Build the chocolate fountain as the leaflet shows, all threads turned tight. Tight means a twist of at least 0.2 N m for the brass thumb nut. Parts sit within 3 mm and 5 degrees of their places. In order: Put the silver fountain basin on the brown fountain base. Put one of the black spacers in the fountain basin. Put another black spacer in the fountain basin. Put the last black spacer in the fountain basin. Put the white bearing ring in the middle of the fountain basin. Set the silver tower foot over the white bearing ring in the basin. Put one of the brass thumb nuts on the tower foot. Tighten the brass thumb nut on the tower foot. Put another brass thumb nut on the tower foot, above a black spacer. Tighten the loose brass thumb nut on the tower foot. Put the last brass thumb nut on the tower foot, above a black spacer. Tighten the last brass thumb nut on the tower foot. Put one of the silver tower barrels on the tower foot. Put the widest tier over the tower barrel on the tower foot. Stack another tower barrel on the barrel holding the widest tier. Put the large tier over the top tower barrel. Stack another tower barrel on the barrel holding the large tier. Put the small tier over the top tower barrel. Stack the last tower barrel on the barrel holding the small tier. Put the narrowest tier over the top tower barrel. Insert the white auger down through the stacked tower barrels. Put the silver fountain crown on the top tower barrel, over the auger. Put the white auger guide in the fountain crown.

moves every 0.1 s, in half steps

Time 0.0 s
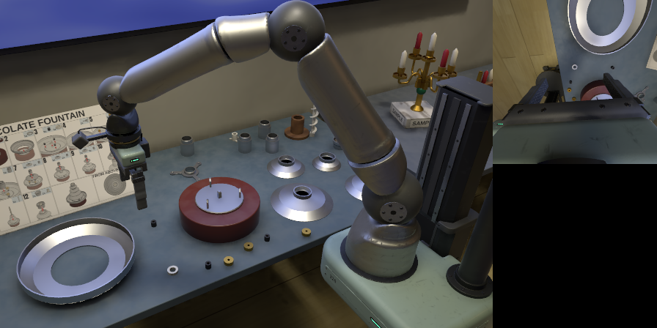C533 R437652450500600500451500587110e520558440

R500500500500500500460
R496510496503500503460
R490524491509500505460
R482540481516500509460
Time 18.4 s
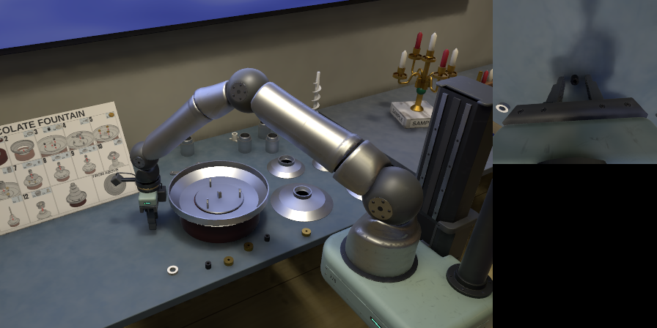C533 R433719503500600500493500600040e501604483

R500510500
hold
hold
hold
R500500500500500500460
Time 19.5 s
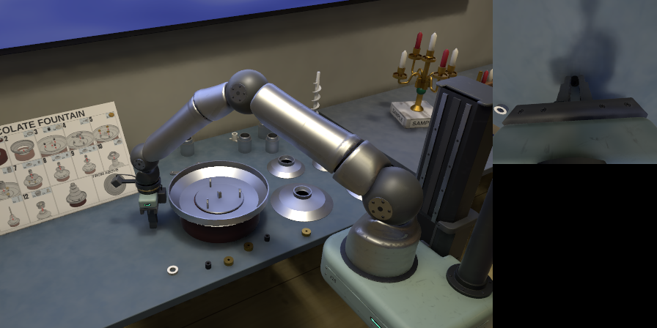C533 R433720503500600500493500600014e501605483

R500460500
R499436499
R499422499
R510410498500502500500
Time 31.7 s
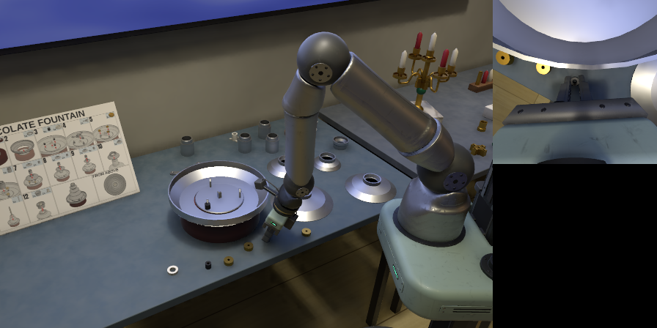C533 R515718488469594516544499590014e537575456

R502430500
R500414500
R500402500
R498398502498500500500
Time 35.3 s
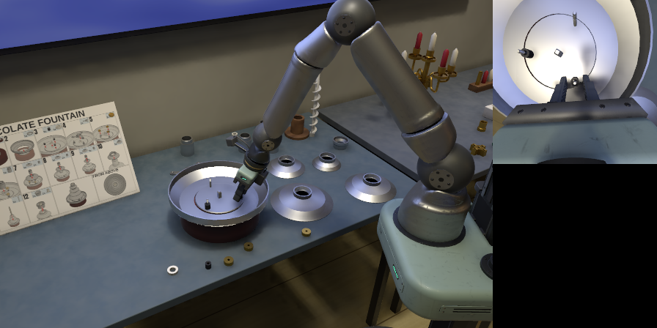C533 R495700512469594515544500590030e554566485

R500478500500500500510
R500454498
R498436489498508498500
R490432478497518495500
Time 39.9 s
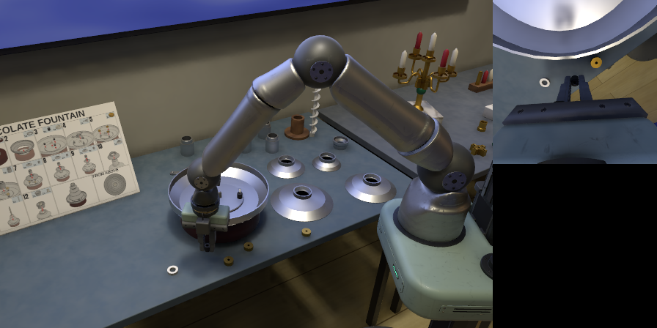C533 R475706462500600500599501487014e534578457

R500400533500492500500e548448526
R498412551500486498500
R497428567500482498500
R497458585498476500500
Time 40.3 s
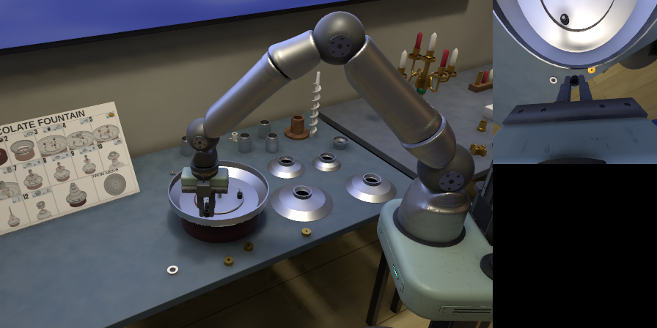C533 R475686473500600500600500497014e544569463

R498488602500470500500
R497502609500470500500
R497502609500470500500
R496502611500470500500
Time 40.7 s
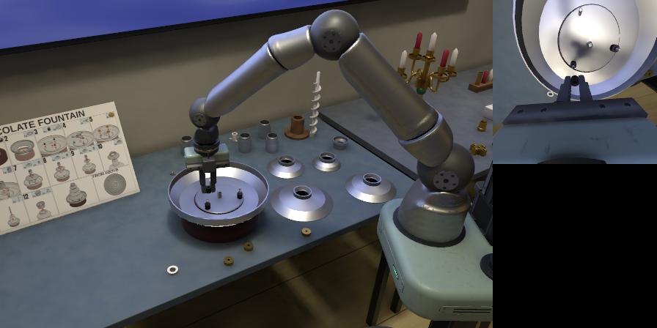C533 R474684499500600500597500523014e544571477

R497504607500470500500
R497508606502470500500
R497514597502472500500
R498524571500480500500
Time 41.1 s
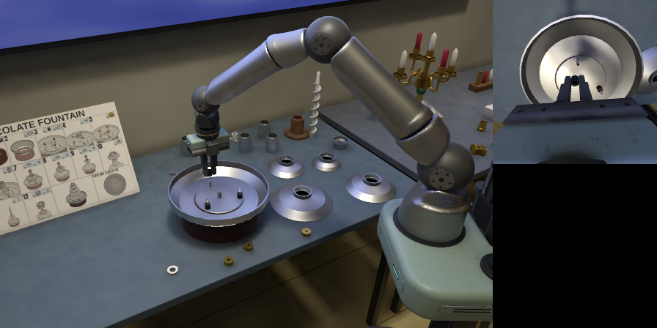C533 R474687521500600500590500544014e543578490

R498528542500488500500
R498518518
hold
R502500500
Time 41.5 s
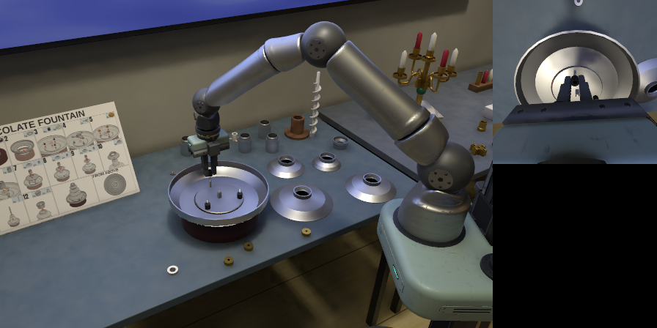C533 R474690525500600500588500547014e542581494

hold
R500500500
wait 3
R500508500
R500516500
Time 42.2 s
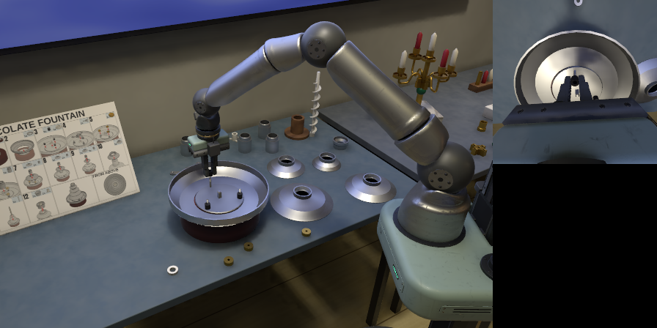C533 R474691525500600500588500547014e542582494

R500524500
R500528498
R500530500
R500530500
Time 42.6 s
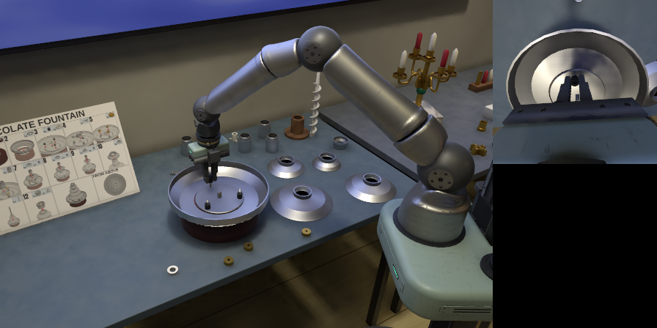C533 R474697525500600500588500547014e540585494

R500524500
R500520500
R498510500
hold
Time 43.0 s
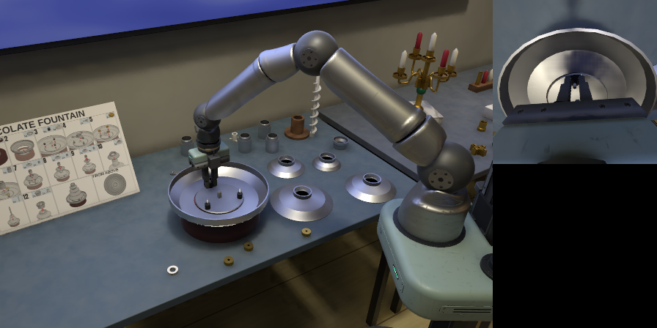C533 R474701525500600500588500547014e539587495

hold
R500502500500500500516
hold
hold
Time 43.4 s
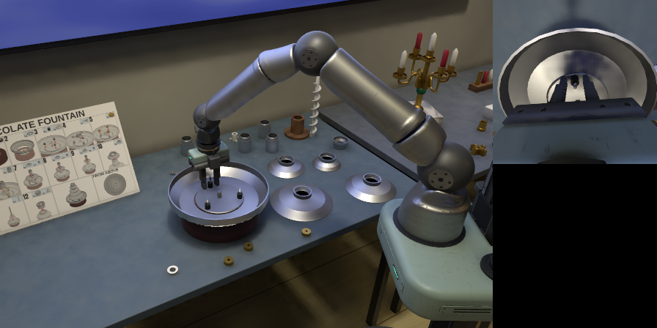C533 R474701525500600500588500547030e539587495

hold
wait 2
R500478500500500500520e511488504
R500456498
R496438487500498500500
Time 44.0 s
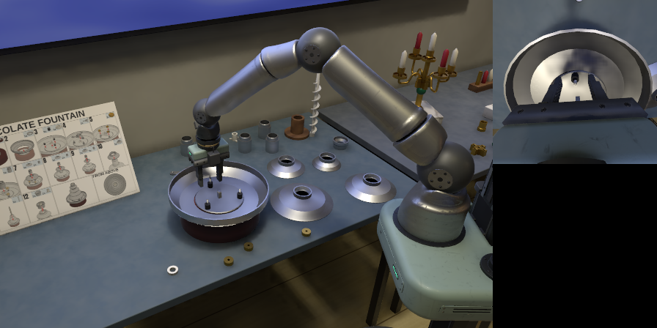C533 R474696525500600500588500547050e541584495

R490432467500494500500
R481448439500488500500
R474474413500484500500
R467492402500484500500
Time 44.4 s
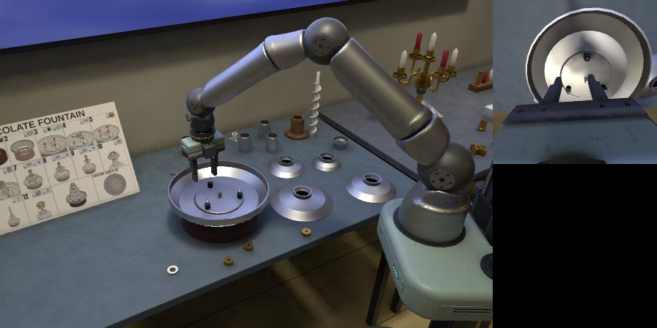C533 R470685512500600500584500554050e542578488

R469496400500482500500
R469498402500482500500
R469498402500482500500
R469500400498482500500
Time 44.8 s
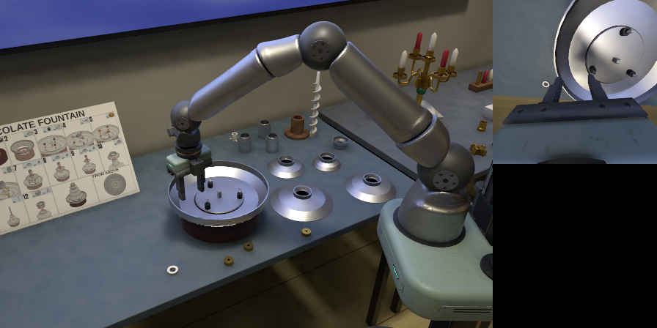C533 R463685490500600500576500565050e538578478

R470502402498482500500
R470514406500484500500
R471532411500486500500
R478560428500488500500e468540477
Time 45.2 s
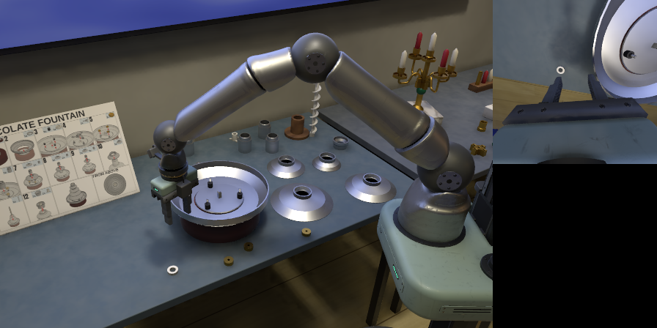C533 R457687471500600500568500573050e533582469

R483582450500490500500
R487590461500492502500
R489586463500494502500
R493568476500496500500
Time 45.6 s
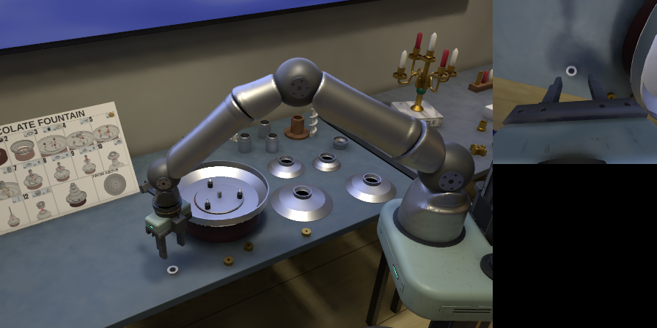C533 R453707459500600500563500578050e525594465

R496548489
R499524496
R500508498
hold
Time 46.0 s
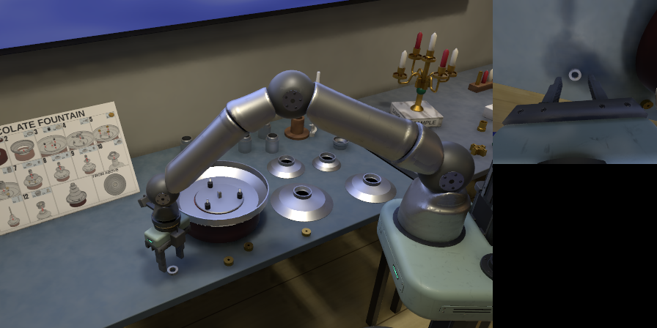C533 R452713457500600500562500579050e523598464

R500500500
hold
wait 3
R500516500
R500530500
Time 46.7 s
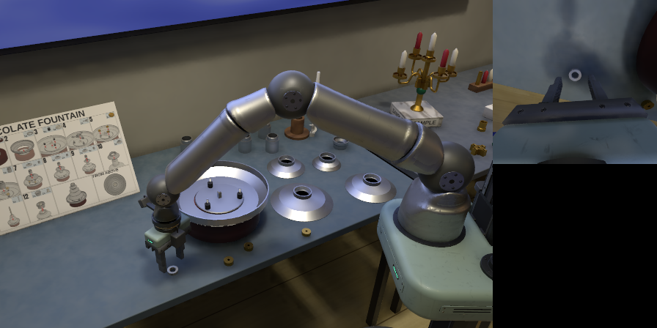C533 R452715457500600500562500579050e522599464

R500532500
R500524500
R500516500
hold
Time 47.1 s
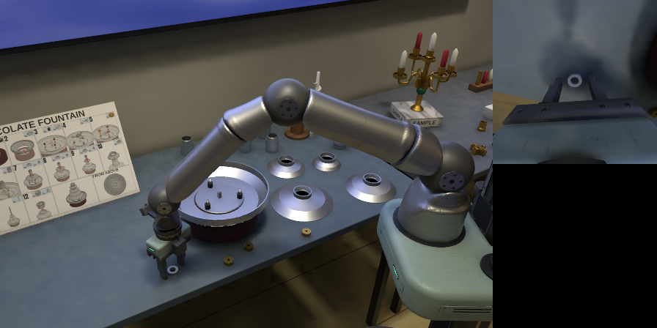C533 R453720457500600500562500579050e521603464

hold
R500500500500500500464
hold
hold
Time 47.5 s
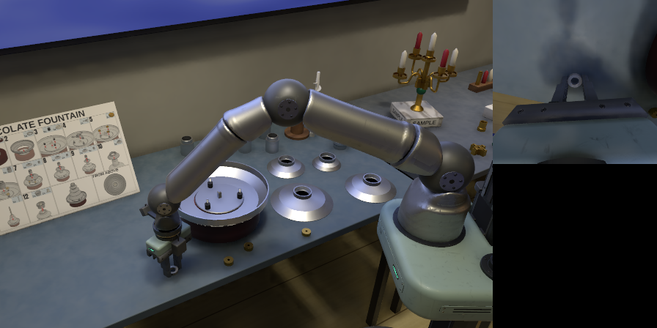C533 R452721457500600500562500579027e521603464

hold
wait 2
R500478500
R502456500
R506434509
